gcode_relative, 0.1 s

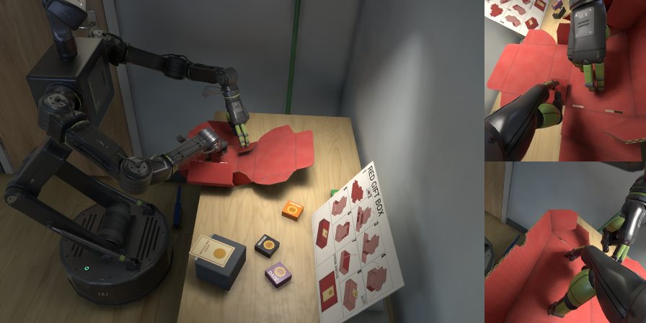R 488 -33 795, 1 3 -100, 13 99 3, 96, tips 15 -11 122, 24 106 124, 6 106 125, -10 40 66, -21 39 60. L 554 99 835, -13 16 -98, -57 80 20, 39, tips 26 -83 89, 25 -136 106, 4 -139 113, -10 -38 59, -21 -38 55. Base. Camera 641 -1244 1888, -2 74 -67, 100 5 2

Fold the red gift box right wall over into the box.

T1 G91 G1 X0.0 Y0.0 Z0.0 A0.0 B0.0 C0.0 S87.5
T2 G91 G1 X-1.6 Y16.4 Z5.5 A-1.1 B-0.6 C-2.2 S36.9
